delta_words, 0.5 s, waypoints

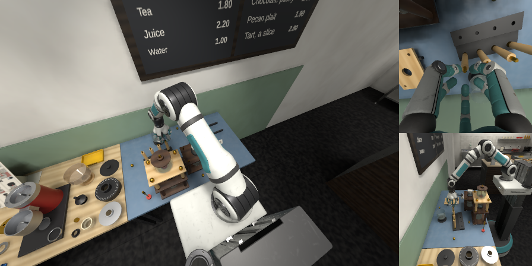R -257 797 573, 0 100 0, -81 0 59, 36, tips 0 -26 147, 25 -8 146, 15 21 147, -16 21 147, -25 -8 147. Base. Head -25 52. Camera 972, 0 79 62, 100 0 0

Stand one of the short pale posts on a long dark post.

R right 3 down 57 open 1t500500500i500500500m500500500r499500500l500500500 B500500500
